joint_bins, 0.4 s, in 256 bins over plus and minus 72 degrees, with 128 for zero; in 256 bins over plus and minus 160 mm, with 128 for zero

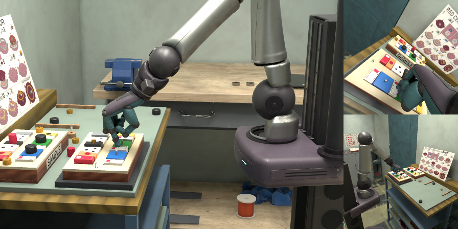R joints 15 9 33 121 -54 26 73, 484 79 79, 1 0 -100, 98 -21 1, 0, tips 21 45 80, 17 47 124, 6 44 74, -10 40 67, -22 39 60. Torso joints 624. Base. Camera 509 1387 547, -12 -95 -29, -99 12 0

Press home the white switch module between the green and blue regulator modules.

126 131 126 129 121 127 135 0 128 128 128 128 127 127 128 128 128 128 128 128 128 128 128 128 128 128 128
